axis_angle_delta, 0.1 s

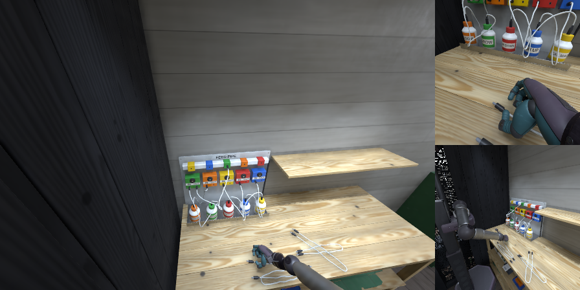R 428 -126 30, -1 53 -85, 100 1 0, 13, tips 17 27 106, 17 67 108, 6 44 74, -10 41 66, -21 39 60. Base. Camera 31 139 1008, 87 -11 -47, -13 -99 0

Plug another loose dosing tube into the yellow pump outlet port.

position: 0.1 1.0 -1.3; rotation: 0.00 0.00 -1.00 9.5; gripper: 1.3; thumb: 0.0 -0.1 0.0; index: 0.0 0.0 0.0; middle: -0.1 0.0 0.1; little: 0.0 0.0 0.0
base: 0.0 0.0 0.0
